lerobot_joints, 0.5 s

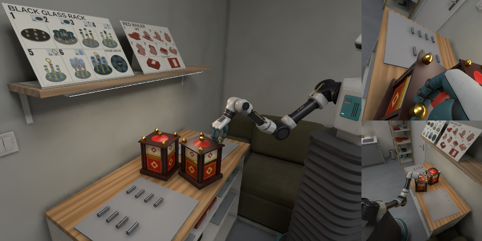R joints 40 10 89 18 -92 -12, 603 -270 245, 0 0 -100, 97 25 0, 18, tips 16 30 124, 24 63 125, 7 64 125, -10 43 56, -22 42 52. Torso joints 443. Base. Camera 1091 669 724, -25 -91 -33, -96 27 0
{"j1.pos": 39.8, "j2.pos": 10.1, "j3.pos": 88.6, "j4.pos": 18.4, "j5.pos": -92.0, "j6.pos": -11.8, "grip.pos": 19, "thumb_x.pos": 15.6, "thumb_y.pos": 29.9, "thumb_z.pos": 124.1, "index_x.pos": 23.5, "index_y.pos": 63.0, "index_z.pos": 125.1, "middle_x.pos": 6.5, "middle_y.pos": 63.5, "middle_z.pos": 125.2, "ring_x.pos": -10.0, "ring_y.pos": 42.6, "ring_z.pos": 56.3, "little_x.pos": -21.8, "little_y.pos": 41.7, "little_z.pos": 51.5, "t1.pos": 442.7, "forward.pos": 0.0, "left.pos": 0.0, "turn_left.pos": 0.0}

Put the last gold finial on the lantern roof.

{"j1.pos": 39.2, "j2.pos": 10.1, "j3.pos": 88.5, "j4.pos": 18.4, "j5.pos": -91.3, "j6.pos": -11.9, "grip.pos": 3, "thumb_x.pos": 16.4, "thumb_y.pos": 40.0, "thumb_z.pos": 121.7, "index_x.pos": 23.5, "index_y.pos": 59.1, "index_z.pos": 124.2, "middle_x.pos": 6.2, "middle_y.pos": 57.2, "middle_z.pos": 123.0, "ring_x.pos": -10.1, "ring_y.pos": 42.8, "ring_z.pos": 56.0, "little_x.pos": -21.2, "little_y.pos": 41.2, "little_z.pos": 52.0, "t1.pos": 442.7, "forward.pos": -0.1, "left.pos": -0.1, "turn_left.pos": 0.0}
